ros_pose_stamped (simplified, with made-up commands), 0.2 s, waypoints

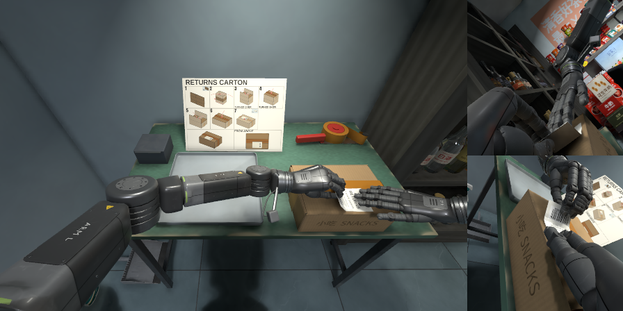R 406 -412 836, 11 22 -97, 43 87 25, 29, tips 55 104 75, 27 143 97, 4 154 102, -18 145 98, -40 123 85. L 448 -259 892, 6 -78 -62, 5 62 -78, 0, tips 14 -46 122, 16 -56 124, 4 -56 123, -12 -51 121, -27 -56 109. Base. Head 3 41. Camera 105 2 1365, 72 5 -69, 6 -100 -1
right_pose: {position: {x: 0.4061, y: -0.4118, z: 0.8360}, orientation: {x: 0.225, y: 0.967, z: 0.120, w: 0.030}}
right_gripper: {position: 0.0294}
right_thumb: {thumb_x: 0.0552, thumb_y: 0.1039, thumb_z: 0.0746}
right_index: {index_x: 0.0271, index_y: 0.1431, index_z: 0.0970}
right_middle: {middle_x: 0.0040, middle_y: 0.1535, middle_z: 0.1022}
right_ring: {ring_x: -0.0178, ring_y: 0.1448, ring_z: 0.0977}
right_little: {little_x: -0.0396, little_y: 0.1229, little_z: 0.0852}
left_pose: {position: {x: 0.4477, y: -0.2591, z: 0.8918}, orientation: {x: 0.012, y: 0.900, z: -0.434, w: 0.038}}
left_gripper: {position: 0.0000}
left_thumb: {thumb_x: 0.0140, thumb_y: -0.0462, thumb_z: 0.1220}
left_index: {index_x: 0.0165, index_y: -0.0556, index_z: 0.1244}
left_middle: {middle_x: 0.0037, middle_y: -0.0561, middle_z: 0.1235}
left_ring: {ring_x: -0.0122, ring_y: -0.0507, ring_z: 0.1206}
left_little: {little_x: -0.0273, little_y: -0.0556, little_z: 0.1091}
base: {forward: 0.0000, left: 0.0000, turn_left: 0.000}
head: {pan: 0.059, tilt: 0.709}

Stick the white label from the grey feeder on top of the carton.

right_pose: {position: {x: 0.4056, y: -0.4092, z: 0.8206}, orientation: {x: 0.224, y: 0.967, z: 0.121, w: 0.030}}
right_thumb: {thumb_x: 0.0548, thumb_y: 0.1044, thumb_z: 0.0745}
right_index: {index_x: 0.0271, index_y: 0.1423, index_z: 0.0975}
right_middle: {middle_x: 0.0041, middle_y: 0.1527, middle_z: 0.1028}
right_ring: {ring_x: -0.0176, ring_y: 0.1440, ring_z: 0.0982}
right_little: {little_x: -0.0395, little_y: 0.1227, little_z: 0.0847}
left_pose: {position: {x: 0.4477, y: -0.2593, z: 0.8917}, orientation: {x: 0.012, y: 0.900, z: -0.434, w: 0.038}}
left_thumb: {thumb_x: 0.0169, thumb_y: -0.0662, thumb_z: 0.1120}
left_index: {index_x: 0.0194, index_y: -0.0385, index_z: 0.1165}
left_middle: {middle_x: 0.0043, middle_y: -0.0516, middle_z: 0.1215}
left_ring: {ring_x: -0.0123, ring_y: -0.0500, ring_z: 0.1197}
left_little: {little_x: -0.0274, little_y: -0.0556, little_z: 0.1091}
base: {forward: -0.0002, left: 0.0000, turn_left: 0.001}
